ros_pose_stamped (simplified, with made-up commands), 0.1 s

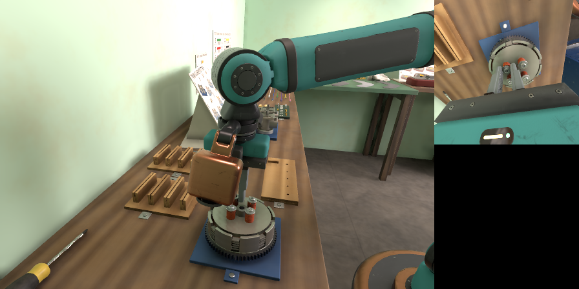R 647 338 89, 0 0 -100, -100 -8 0, 17. Camera 532 744 371, 32 -86 -39, -93 -36 1
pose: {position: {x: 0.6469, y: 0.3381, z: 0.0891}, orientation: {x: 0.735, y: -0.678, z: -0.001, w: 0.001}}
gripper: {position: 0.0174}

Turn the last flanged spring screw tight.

pose: {position: {x: 0.6467, y: 0.3377, z: 0.0887}, orientation: {x: 0.503, y: -0.864, z: -0.001, w: 0.001}}
gripper: {position: 0.0004}
